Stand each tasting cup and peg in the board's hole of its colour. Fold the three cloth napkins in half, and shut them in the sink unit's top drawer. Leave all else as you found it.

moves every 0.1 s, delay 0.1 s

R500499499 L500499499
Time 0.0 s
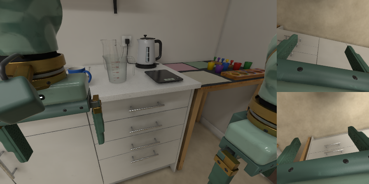C526 R548559278500600499404500471110e611532295 L469545285500600500404500471110e404506256 E483526

E490501
E465504
R500500500 E432507
E406510
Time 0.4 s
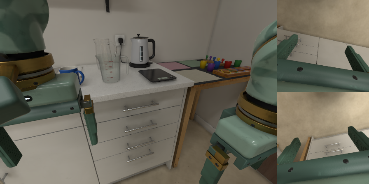C527 R543558282501600499407500463110e605532304 L464545282500600499407500463110e402506248 E479527

E396511
E406510
E435507
hold
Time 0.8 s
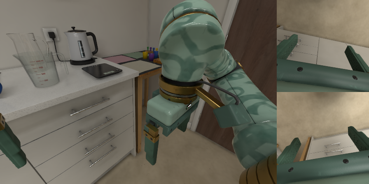C529 R517557295501600499430500428110e564531340 L444544262500600500430500428110e402505206 E454529

hold
hold
hold
hold
hold
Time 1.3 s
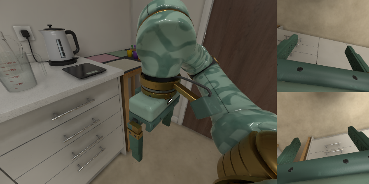C530 R511557296501600499436500423110e555530345 L442544258500600500436500423110e404505198 E450530

hold
R501497499 L501498500
R501492499e505490497 L501493499e504490497
R501487499e509483495 L501486498e507482494
R502482498501500501500e509479494 L502481497501500501500e509477493
R502479499e507478494 L502478499e510475493
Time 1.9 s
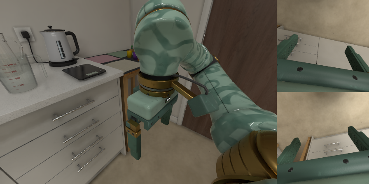C530 R510557297501600499436500423110e555529345 L441544259500600500436500423110e404504198 E450530

R501476499e506477494 L501475500e511474494
R501478499e506478494 L501478499e509477494
R501480500e507479494 L500480499e508478495
R500479500e507477494 L500479500e509477495
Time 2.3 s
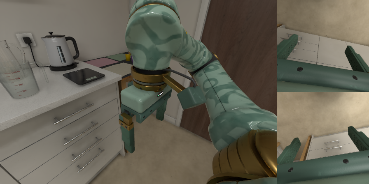C530 R507556299500600500436500423110e554528345 L437542262500600500436500423110e405501198 E450530

R500480499e506478494 L501480500e508478495
R501480499e506479494 L501480499e508478495
R500479500e506478494 L500479499e508477495
R500479500e506477494 L500479499e508477496
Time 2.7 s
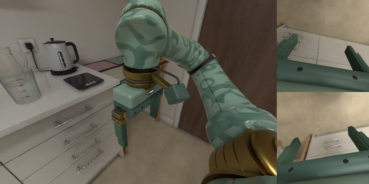C530 R503556303500600500436500423110e553527346 L434542265500600500436500423110e405500199 E450530

R501479500e506476494 L500479500e508477496
R501477500e506475494 L500477500e509476497
R500478500e505476494 L500478500e508477497
R500478500e505476494 L500479500e508477497
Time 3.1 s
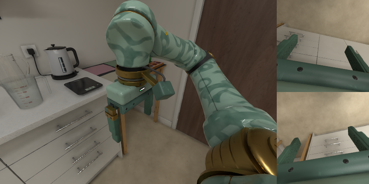C530 R499557306500600500436500423110e552527347 L429543268500600500436500423110e405500201 E450530

R500479500e505476494 L500479500e508477497
R500480500e504476495 L500479500e508478497
R500481500e503478495 L500481500e507480498
R500481500e503479495 L500482500500500500500e507480498
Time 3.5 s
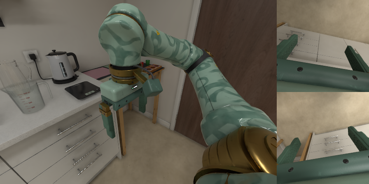C530 R495557309500600500436500423110e551526347 L425543272500600500436500423110e405500203 E450530

R500482500e503479496 L499482500e507480498
R500484500500500500500e503480496 L500484500500500500500e505482498
R500489500e503483497 L500490500e503485499
R499495500 L499496500
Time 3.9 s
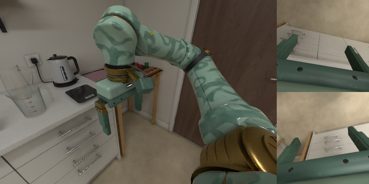C530 R492558312500600499436500423110e549526348 L422545274500600500436500423110e404500204 E450530

hold
R500500501500500499500
hold
R501498499 L501498499500500500500
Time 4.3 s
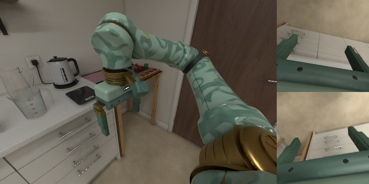C530 R491560313501600499436500423110e549526348 L421547275500600500436500423110e404501205 E450530

hold
B500498500
B502493500
B503487500
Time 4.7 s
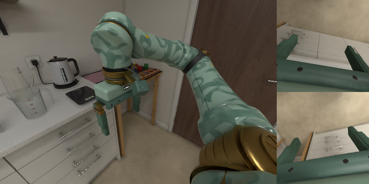C530 R491560313501600499436500423110e549526348 L421546275500600500436500423110e404501205 E450530

B504481500
B506475500
B508469500
B509463500
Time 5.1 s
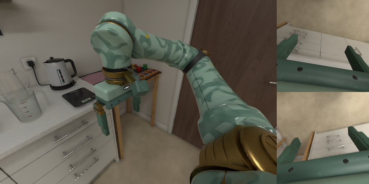C530 R491560313501600499436500423110e549526349 L421546275500600500436500423110e404501205 E450530

B510458501
B511454501
B512449500
B513445500
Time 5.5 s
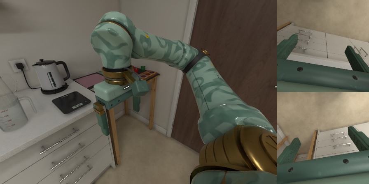C530 R491560313501600499436500423110e549526348 L421546275500600500436500423110e404501205 E450530

B514442500
B514439500
B515437501
B516435501
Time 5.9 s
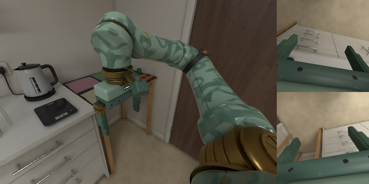C530 R491560313501600499436500423110e549526348 L421546275500600500436500423110e404501205 E450530

B516434500
B516434500
B515434501
B515434501
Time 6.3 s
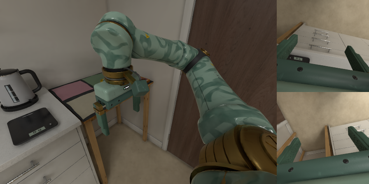C530 R491560313501600499436500423110e549526348 L421546275500600500436500423110e404501205 E450530

B515436500
B515438500
B515440500
B514443501
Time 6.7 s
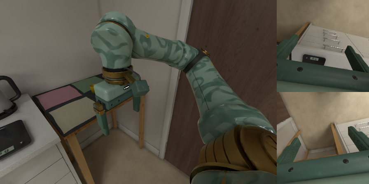C530 R491560313501600499436500423110e550526351 L421546275500600500436500423110e405501208 E450530

B512447501
B511451500
B511456500
B510460500
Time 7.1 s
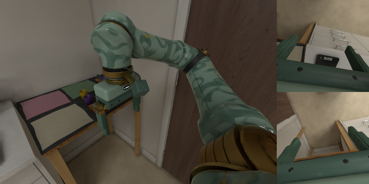C530 R491560313501600499436500423110e548526348 L421546275500600500436500423110e404501205 E450530

B508465500
B507471500
B506477500
B504483500
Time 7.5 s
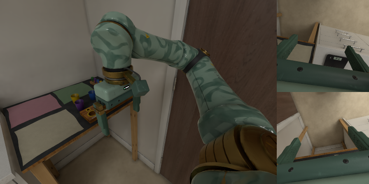C530 R491560313501600499436500423110e548526348 L421546275500600499436500423110e404501205 E450530

B502490500
B501496500
hold
hold
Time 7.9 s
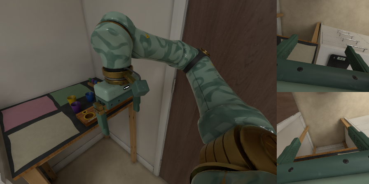C530 R491560313501600499436500423110e548526348 L421546275500600499436500423110e404501205 E450530

hold
hold
hold
hold
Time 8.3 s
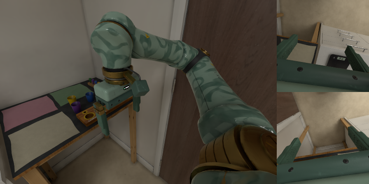C530 R491560313501600499436500423110e549526348 L421546275500600500436500423110e404501205 E450530

E507500
E528500
E556500
E576500
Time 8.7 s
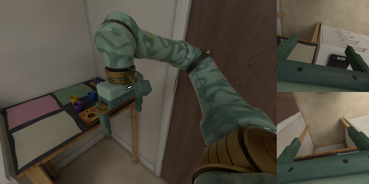C530 R494560313501600499433500425110e553526346 L423546278500600500433500425110e403501209 E452530

E577500
E555500
hold
hold
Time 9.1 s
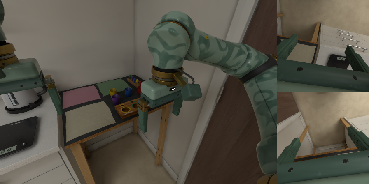C530 R520560311501600499414500449110e587526325 L442546299500600500414500449110e402501239 E470530

hold
hold
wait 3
B501500500
B503499500
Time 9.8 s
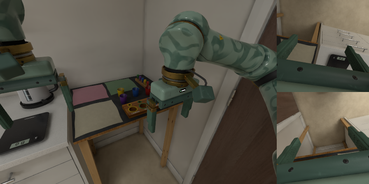C530 R524560311501600499412500453110e591526322 L445546302500600500412500453110e403501243 E472530

B505499500
B506499500
B508499500
B511499500
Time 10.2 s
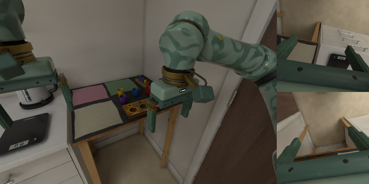C530 R524560311501600499412500453110e591526322 L445546302500600500412500453110e403501243 E472530

B513498500
B515498500
B516498500
B518498500
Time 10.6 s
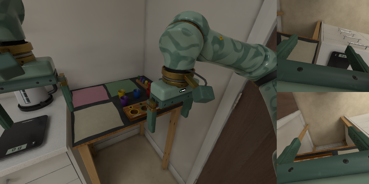C530 R524560311501600499412500453110e591526322 L445546302500600500412500453110e403501243 E472530

B520498500
B521497500
B522497500
B523497500
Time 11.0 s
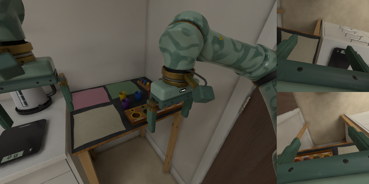C530 R524560311501600499412500453110e591526322 L445546302500600500412500453110e403501243 E472530

B524497500
B526497500
B526496500
B526496500
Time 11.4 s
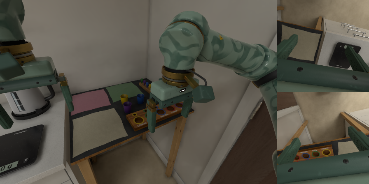C530 R524560311501600499412500453110e591526322 L445546302500600500412500453110e403501243 E472530

B527497500
B527497500
B527496500
B527496500
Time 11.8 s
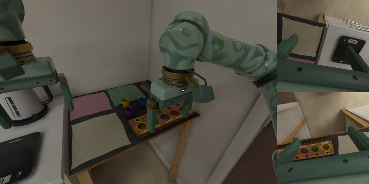C530 R524560311501600499412500453110e591526322 L445546302500600500412500453110e403501243 E472530

B527497500
B527497500
B526496500
B525496500
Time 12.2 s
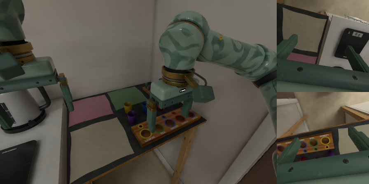C530 R524560311501600499412500453110e591526322 L445546302500600500412500453110e403501243 E472530

B524497500
B523497500
B522497500
B520498500
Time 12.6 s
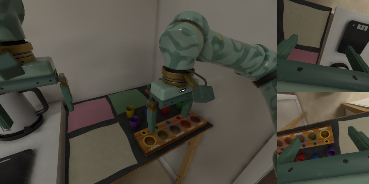C530 R524560311501600499412500453110e591526322 L445546302500600500412500453110e403501243 E472530

B518498500
B517498500
B516498500
B514498500
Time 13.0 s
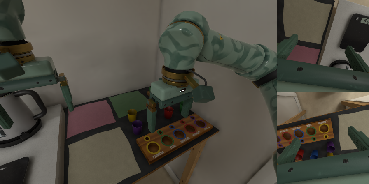C530 R524560311501600499412500453110e591526322 L445546302500600500412500453110e403501243 E472530

B512498500
B510498500
B508499500
B506500500
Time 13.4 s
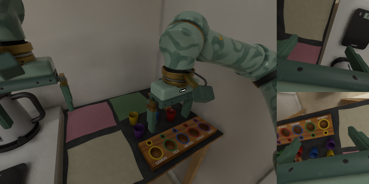C530 R524560311501600499412500453110e591526322 L445546302500600500412500453110e403501243 E472530

B504500500
hold
hold
hold
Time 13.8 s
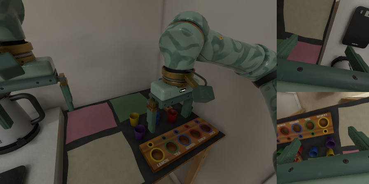C530 R524560311501600499412500453110e591526322 L445546302500600500412500453110e403501243 E472530

hold
hold
R497505506500500500497
R493510513500500500491
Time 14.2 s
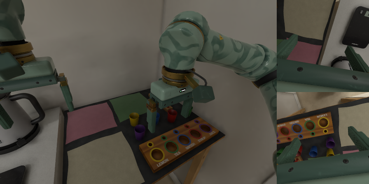C530 R524560311501600499412500453109e591526322 L445546302500600500412500453110e403501243 E472530

R488517521
R484522528501500500493
R483524532
R483525532501500501494
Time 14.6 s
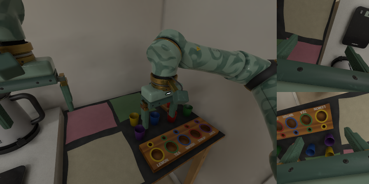C530 R517570323501600499412500453094e586530325 L445546302500600500412500453110e403501243 E472530

R483526531
R484526530502501501493
R484528529
R485530527501500500496
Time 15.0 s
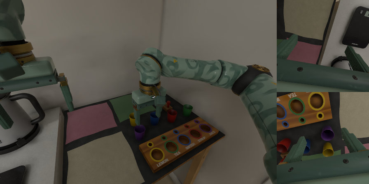C530 R510580335500600500411500453081e581534327 L445546302500600500412500453110e403500243 E472530

R487531523
R490530519
R493523514
R495515509
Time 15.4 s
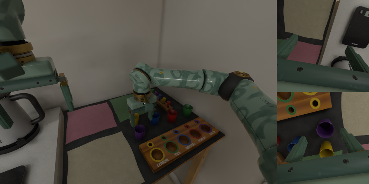C530 R505594345501600499412500453077e575540330 L445546302500600500412500453110e403501243 E472530

R497507504
R499501500501500501497
R500499499501500501497
R501499500500500500500
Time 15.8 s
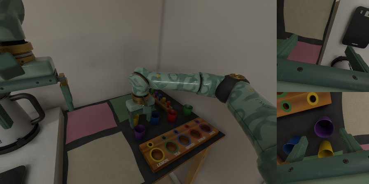C530 R504596346500600500412500453074e573542330 L445546302500600500412500453110e403501243 E472530

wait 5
R500499499
hold
R500499499
hold
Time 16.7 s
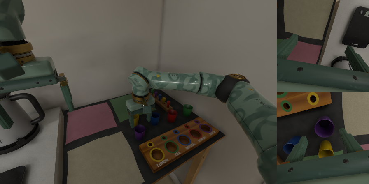C530 R504596347500600500412500453074e573542330 L445546302500600500412500453110e403501243 E472530

hold
R502499499
R504499498 B501500503
R508500498500501500500 B503501506
R511500497500502500500 B504501509
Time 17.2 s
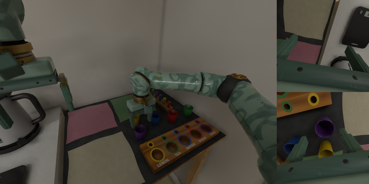C530 R505596346500600500411500454074e574542330 L445546302500600500412500453110e403501243 E472530

R514500496500503500500 B505501512
R518499495500503500500 B506501514
R521499494500503500500 B507501516
R522500493500504500500 B508502518
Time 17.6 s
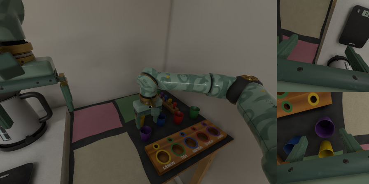C530 R512596344500600500410500457074e582542327 L445546302500600500412500453110e403501244 E472530

R524500492500504500500 B509502520
R525500491499504500500 B509502521
R526499491499504500500 B509502522
R527499490500504499500 B510502522
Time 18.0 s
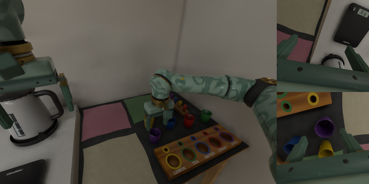C530 R523596341499600500407499463074e593542322 L445546302500600500412500453110e404501244 E472530

R526499490500505499500 B510502522
R525500490500505500500 B509502522
R524500489500504500500 B509502520
R522499489499503500500 B508502519
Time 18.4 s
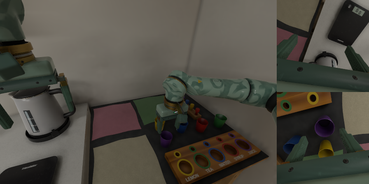C530 R535596337500600501405500470074e603543316 L445546302500600500412500453110e404501244 E472530

R519500491499503500500 B507502517
R517500491500503500500 B507501515
R514499492500503500500 B506501513
R511500494 B504501510
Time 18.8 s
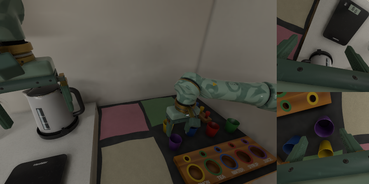C530 R543596333500600500403500474074e611543309 L445546302500600500412500453110e403501244 E472530

R508500496500501499500 B503501507
R505499497
hold
hold
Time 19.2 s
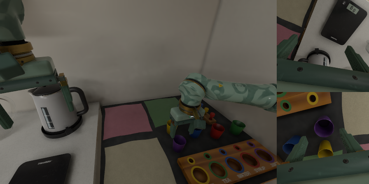C530 R546596331500600500403500476074e613543307 L445546302500600500412500453110e403501243 E472530

hold
hold
R499503499
R499508498500500500496
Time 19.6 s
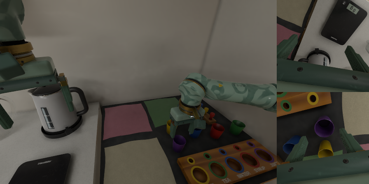C530 R546596331500600500403500476074e613543307 L445546302500600500412500453110e403501243 E472530

R499514497
R498518497
R498518497500500501496
R499517498
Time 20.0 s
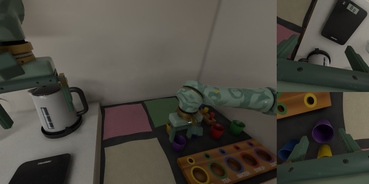C530 R545603330500600500403500476066e612544308 L445546302500600500412500453110e403501243 E472530

R501512499500500500500
R501507500
R500504500
hold
